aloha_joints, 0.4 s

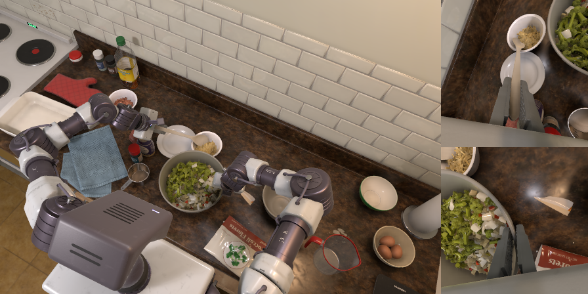R joints 87 11 -119 96 -48 -16 156, 505 5 91, 20 20 -96, 28 -95 -14, 10. L joints 40 59 -42 99 -56 -18 21, 581 309 164, 53 -31 -79, -85 -17 -50, 14. Torso joints 937. Camera 24 -150 1223, 48 19 -86, 46 -89 6
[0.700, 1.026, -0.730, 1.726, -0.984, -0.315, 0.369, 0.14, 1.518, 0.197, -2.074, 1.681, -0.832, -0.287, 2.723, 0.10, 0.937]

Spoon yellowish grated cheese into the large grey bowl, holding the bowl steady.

[0.549, 1.032, -0.638, 1.660, -0.898, -0.161, 0.642, 0.00, 1.522, 0.186, -2.075, 1.681, -0.849, -0.294, 2.742, 0.00, 0.937]
